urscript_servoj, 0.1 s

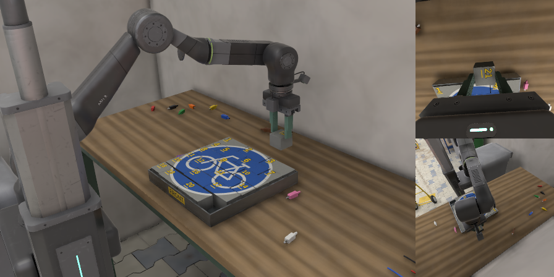R joints 99 59 42 0 79 -14, -117 -671 959, 0 0 -100, -100 -7 0, 48. Torso joints 456. Camera -1097 134 1555, 79 -44 -43, -52 -85 -7
servoj([1.7343, 1.0286, 0.7287, 0.0015, 1.3825, -0.2371])
rq_move(144)
set_torso([0.456])

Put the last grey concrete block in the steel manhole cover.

servoj([1.7704, 0.9245, 0.9085, 0.0018, 1.3091, -0.4949])
rq_move(167)
